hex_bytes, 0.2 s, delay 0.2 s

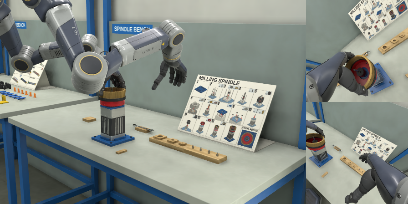R 40 230 1283, -30 94 17, 50 0 87, 96, tips 15 -23 117, 21 117 118, 4 117 119, -13 117 115, -28 114 95. L -177 310 1559, -2 100 -1, -70 -2 -71, 96, tips 15 13 122, 22 -112 120, 4 -111 124, -12 -107 122, -28 -103 103. Base. Camera 1382, 0 22 98, 100 -1 0

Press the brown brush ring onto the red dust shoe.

7FD8078028008008000008008008008008008008008008008008008008008008007FF7FB7C1800800800052800800800800800800800800800800800800800800800800800800
